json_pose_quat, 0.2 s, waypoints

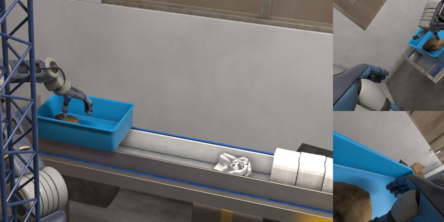R 778 25 148, 9 0 -100, 70 -71 6, 69, tips 13 -3 105, 18 78 105, 3 80 105, -11 78 102. L 578 310 378, 0 0 -100, -100 0 0, 81, tips 13 10 103, 18 -89 104, 3 -89 105, -11 -90 102. Camera -878 -747 960, 89 24 -40, 28 -96 6
{"right": {"position": [0.778, 0.025, 0.148], "rotation": [0.016, 0.923, 0.382, 0.041], "gripper": 0.069, "thumb": [0.013, -0.003, 0.105], "index": [0.018, 0.078, 0.105], "middle": [0.003, 0.080, 0.105], "ring": [-0.011, 0.078, 0.102]}, "left": {"position": [0.578, 0.310, 0.378], "rotation": [0.001, 0.707, -0.707, -0.001], "gripper": 0.081, "thumb": [0.013, 0.010, 0.103], "index": [0.018, -0.089, 0.104], "middle": [0.003, -0.089, 0.105], "ring": [-0.011, -0.090, 0.102]}}

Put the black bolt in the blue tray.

{"right": {"position": [0.769, -0.026, 0.168], "rotation": [0.016, 0.925, 0.378, 0.034], "gripper": 0.050, "thumb": [0.013, 0.009, 0.105], "index": [0.018, 0.067, 0.105], "middle": [0.003, 0.068, 0.105], "ring": [-0.011, 0.066, 0.102]}, "left": {"rotation": [0.000, 0.707, -0.707, 0.000]}}
